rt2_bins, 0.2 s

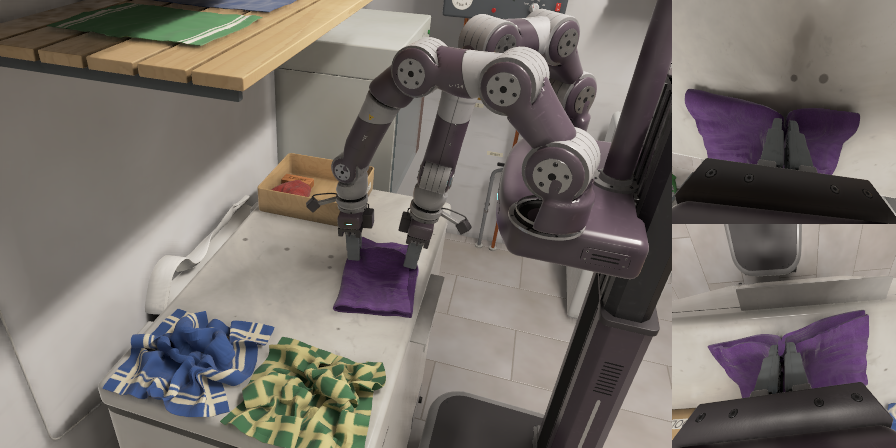R 310 78 58, 13 1 -99, -13 99 0, 10. L 439 96 57, -8 -1 -100, 12 -99 0, 9. Base. Camera 138 1098 812, 28 -79 -54, -94 -34 2

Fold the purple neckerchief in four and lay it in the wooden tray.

0 129 126 146 128 128 134 241 128 128 146 128 129 134 242 128 128 128
